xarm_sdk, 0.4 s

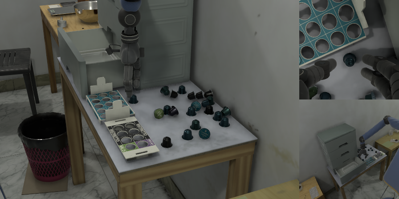R 719 -95 47, 0 0 -100, 51 86 0, 50, tips 0 -37 177, 15 35 178, -15 36 178. Base. Camera 225 -1342 695, 37 81 -46, 91 -42 0
arm.set_servo_cartesian([718.5, -95.0, 46.7, 179.9, -0.2, 149.2])
arm.set_gripper_position(278)
arm.move_thumb(0.0, -37.0, 176.8)
arm.move_index(15.2, 34.9, 177.8)
arm.move_middle(-15.2, 35.8, 177.8)
base.move(0.0, 0.0, 0.0)

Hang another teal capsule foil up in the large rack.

arm.set_servo_cartesian([718.4, -95.0, 41.4, 179.8, -0.3, 149.7])
arm.set_gripper_position(277)
arm.move_thumb(0.0, -36.4, 176.8)
arm.move_index(15.2, 34.9, 177.7)
arm.move_middle(-15.2, 35.9, 177.8)
